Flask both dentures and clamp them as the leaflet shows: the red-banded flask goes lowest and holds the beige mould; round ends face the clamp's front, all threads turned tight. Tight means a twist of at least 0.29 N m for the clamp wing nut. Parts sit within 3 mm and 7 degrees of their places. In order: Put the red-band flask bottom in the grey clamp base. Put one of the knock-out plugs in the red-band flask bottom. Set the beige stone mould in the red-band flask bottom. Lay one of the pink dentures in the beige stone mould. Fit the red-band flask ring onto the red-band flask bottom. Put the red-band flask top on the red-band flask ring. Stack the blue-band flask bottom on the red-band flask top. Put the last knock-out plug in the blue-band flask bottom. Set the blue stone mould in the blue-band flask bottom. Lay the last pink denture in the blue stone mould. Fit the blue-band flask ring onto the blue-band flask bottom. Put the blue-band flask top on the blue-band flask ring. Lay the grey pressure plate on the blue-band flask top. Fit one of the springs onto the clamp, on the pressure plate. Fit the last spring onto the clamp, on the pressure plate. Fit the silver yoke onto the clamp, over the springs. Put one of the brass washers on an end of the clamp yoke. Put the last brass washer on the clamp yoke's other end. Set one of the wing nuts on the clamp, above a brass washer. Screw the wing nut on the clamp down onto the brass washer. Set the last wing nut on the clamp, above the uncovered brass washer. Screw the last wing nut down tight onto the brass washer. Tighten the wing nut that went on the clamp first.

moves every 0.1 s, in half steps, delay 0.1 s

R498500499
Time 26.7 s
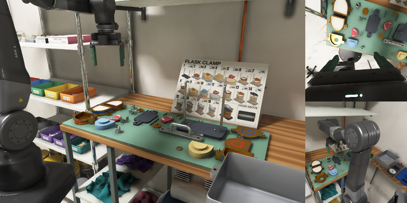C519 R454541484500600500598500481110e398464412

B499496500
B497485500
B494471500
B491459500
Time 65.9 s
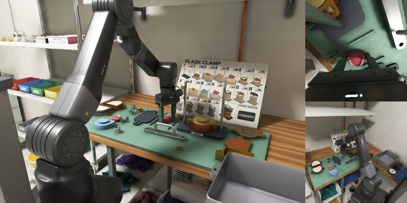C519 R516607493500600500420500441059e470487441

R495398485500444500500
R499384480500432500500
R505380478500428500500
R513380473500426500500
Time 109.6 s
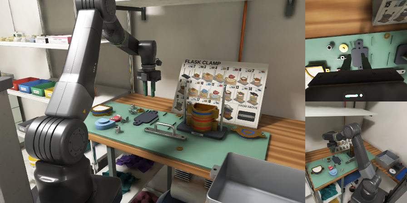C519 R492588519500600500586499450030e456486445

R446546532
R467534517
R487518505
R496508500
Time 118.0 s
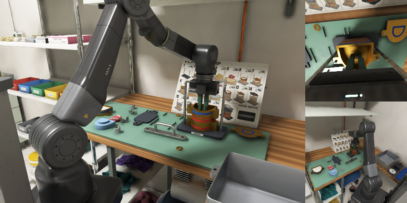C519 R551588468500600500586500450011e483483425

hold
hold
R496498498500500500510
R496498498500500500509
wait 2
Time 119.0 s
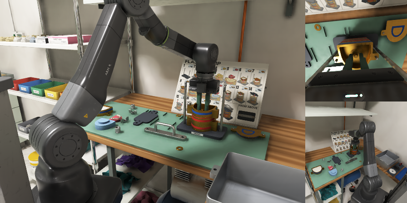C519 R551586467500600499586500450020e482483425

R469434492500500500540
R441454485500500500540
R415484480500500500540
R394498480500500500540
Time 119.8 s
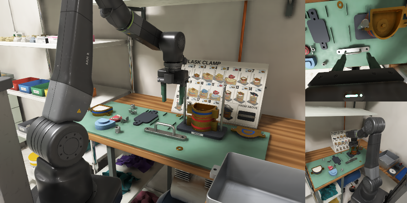C519 R516576462500600500587499450064e459470410

R374504511
R376504518
R377504525
R379506532
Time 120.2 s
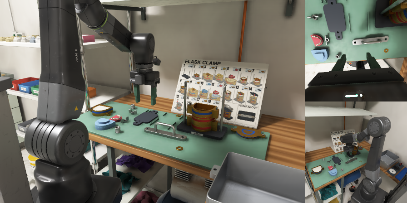C519 R489577464501600500587499450064e446466402

R379506537
R382506545
R385508548
R395516550
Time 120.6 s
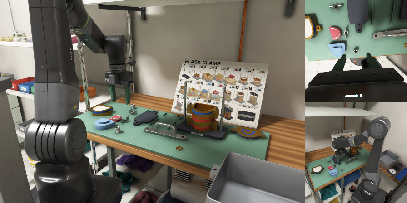C519 R463578472501600499587499450064e440465401

R409528547
R434556535
R459582522
R480578511
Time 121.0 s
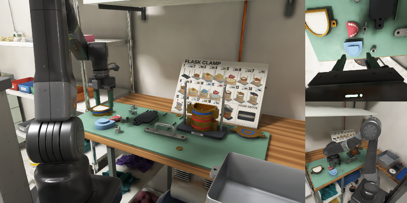C519 R445588481501600499587499450064e435467410

R494556504
R500528500
hold
hold
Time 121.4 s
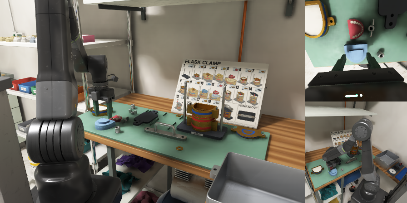C519 R444598482500600499587500450064e434471420

hold
hold
hold
R503500499
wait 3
R500514500
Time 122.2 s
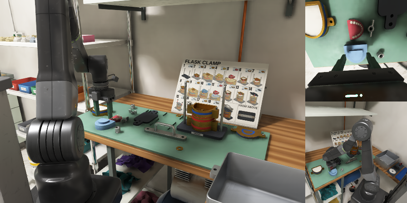C519 R444598482500600500587500450064e434471421

R500528500
R500530500
R500522500
R499512497
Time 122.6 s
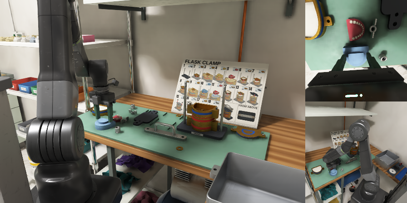C519 R444603482500600499587500450064e433472425

hold
hold
R501498498500500500460
R501498498500500500460
R501500498500500500460
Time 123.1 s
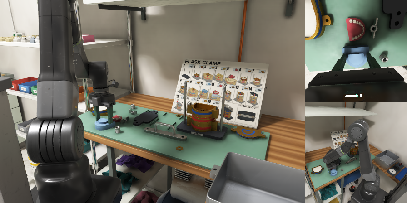C519 R444604482500600499587500450064e433473426

R501500498500500500460
R501500498500500500490
R501500498500500500490
R501500498500500500490
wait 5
R501480498
R502454496
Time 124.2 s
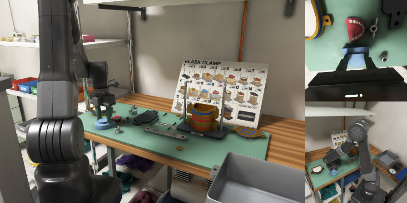C519 R444604482500600499587500450047e433473426

R510422491
R523404481
R548410461
R572428445
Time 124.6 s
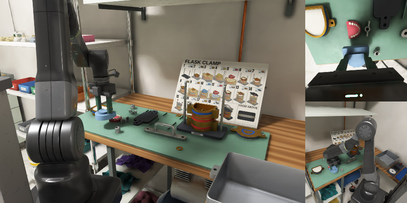C519 R446590480500600500587500450047e435468413

R587444436
R594454435
R599460437
R604462441
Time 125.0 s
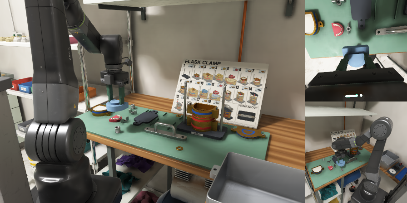C519 R464576468499600500587501450047e439465396

R607462449
R609464456
R614466465
R617470472
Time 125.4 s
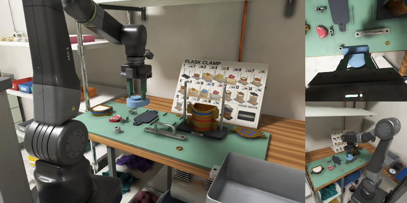C519 R487568456499600500587501450047e441464391

R621472485
R623476496
R623482512501502498500
R620486523
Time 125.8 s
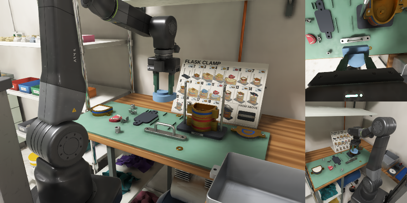C519 R513562453499600500587500450047e450466398

R617490537
R612496548
R598504551
R579514550
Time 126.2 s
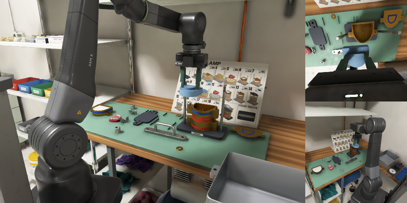C519 R539560461499600500586500450047e466472411

R552542537
R529568523
R513566510
R501548503
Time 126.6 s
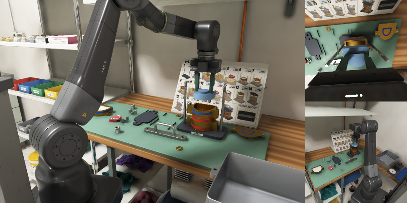C519 R552569469500600500586500450047e478480421

R496524498
hold
hold
hold
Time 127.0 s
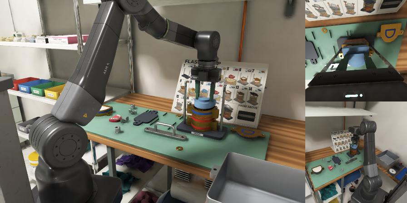C519 R553576470500600500586500450047e480481423

hold
hold
R494496498
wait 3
R498498499503500499500
R498502499509500495500
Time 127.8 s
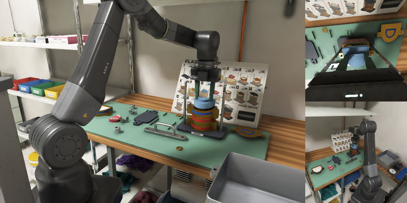C519 R552576470500600500586500450047e480481423

R498504499509500493500
R499506497
R497506497
R496502494
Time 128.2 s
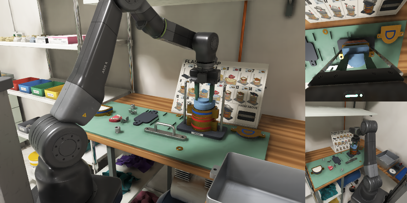C519 R552577470503600505586500450047e479480422

R494500493497500501500
R497502497492500503500
R497506501491500505500
R497508501
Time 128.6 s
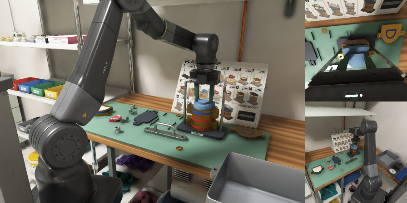C519 R552578469502600502586499450047e480481422

R498506499
R498508499500500500500
R498510499
R498510499
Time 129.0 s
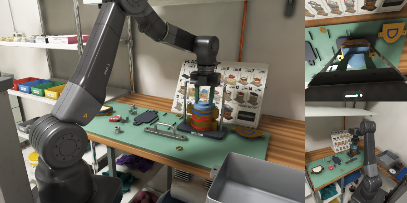C519 R552581469500600500586500450047e481482424

R498508499
R498506499
R498504499
R498502499
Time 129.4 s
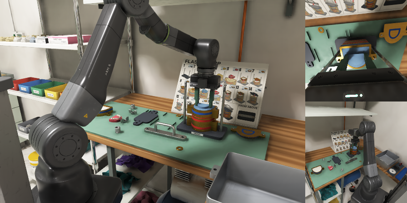C519 R552583470500600500586500450047e482483425

hold
hold
R498498499
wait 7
R498498499500500500510
hold
hold
hold
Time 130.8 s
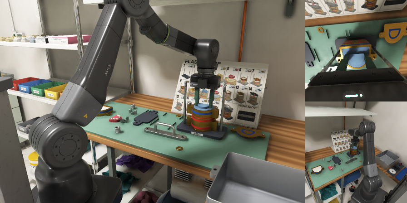C519 R552583470500600500586500450053e482483425

R496494498
R496480498
R496458498500498500500
R492428499
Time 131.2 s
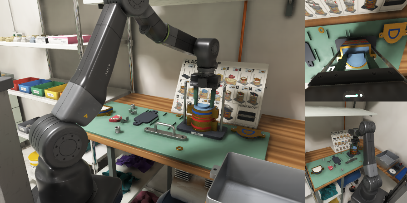C519 R552582470500600500586500450057e482483425

R487402501500496500518
R473392502500494500500
R459400505500492500500
R435432510500490500500
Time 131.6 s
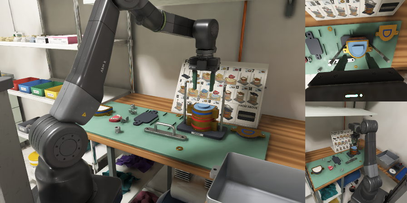C519 R550563470500600500588500453057e476478420

R417466513500486500500
R397492518499478502500
R388506521499472502500
R385518526500466500500
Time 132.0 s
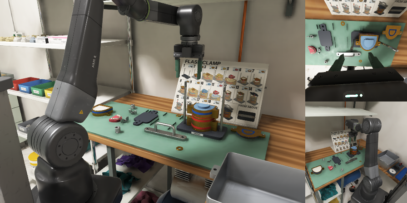C519 R532553473500600500593500463075e464472415

R387524527500462500500
R388530530500458500500
R390536531502454501500
R394540532501450503500
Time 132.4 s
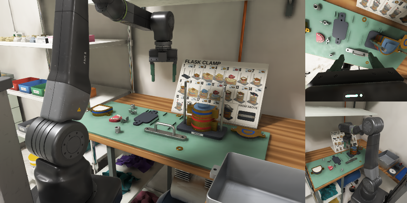C519 R508559479501600499600499491075e453469412

R396544533499446502500
R397550535500444500500
R399552534502442501500
R403556536501438503500
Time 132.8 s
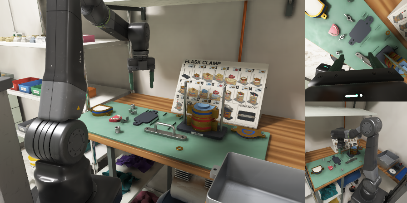C519 R485569487501600499595500531075e446469413

R407558537499436502500
R409560538500436500500
R415562534502438501500
R431566526501450503500
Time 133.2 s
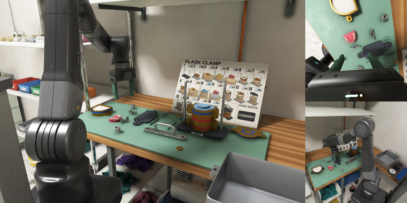C519 R464582495501600499570500571075e441471422

R453566520501466503500
R477554510502482501500
R493538501
R501520498502498501500
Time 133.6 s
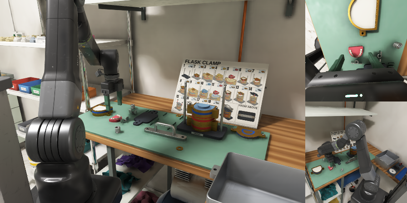C519 R453595499500600499548500588075e437476432

hold
hold
hold
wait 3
R503498497
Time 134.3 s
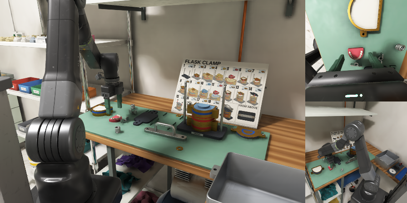C519 R453598500500600500547500588075e437477433

hold
R501500498
hold
R499502497
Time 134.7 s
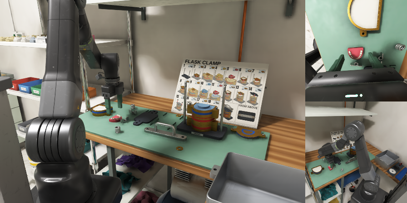C519 R453598499500600500547500588075e437477433

R499512497
R499528497
R499540497
R499542497500500500500
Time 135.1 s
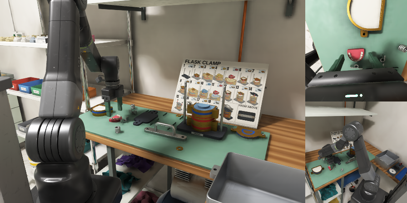C519 R453603499500600500547500588075e437478435

R500534496
R500522496
hold
R501502498
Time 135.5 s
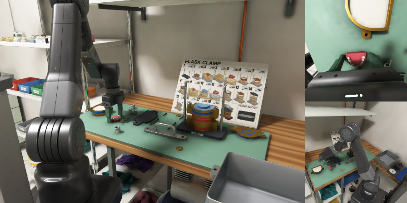C519 R453610499500600500547500588075e437481440

R500498500500500500460
R500498500500500500460
R501498498500500500460
hold
hold
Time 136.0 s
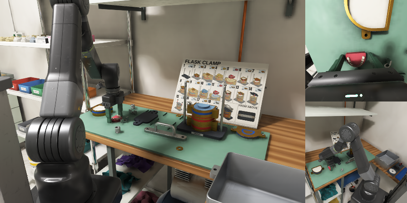C519 R453610499500600500547500588075e437481441

hold
hold
R499498497500500500460
R499498497500500500490
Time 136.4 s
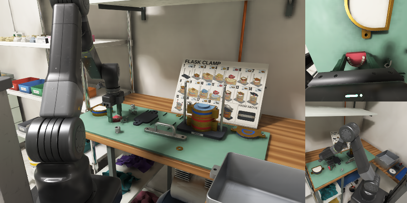C519 R453610499500600499547500588059e437481441

R499498497500500500490
R501500498500500500490
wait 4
R501480498500506500500
R504458495500512500500
